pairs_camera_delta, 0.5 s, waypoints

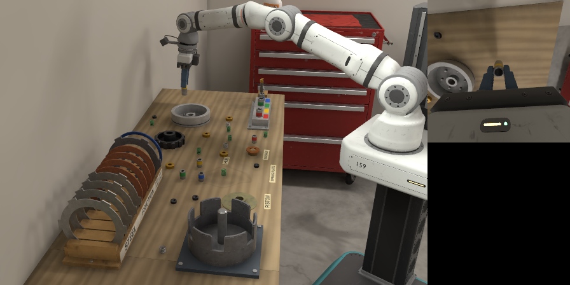R -108 -221 1775, -10 89 46, 13 -44 89, 20. Base. Camera 666, 0 -90 -44

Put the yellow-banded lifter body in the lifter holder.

position x=+90 y=-19 z=-62 grip=-20
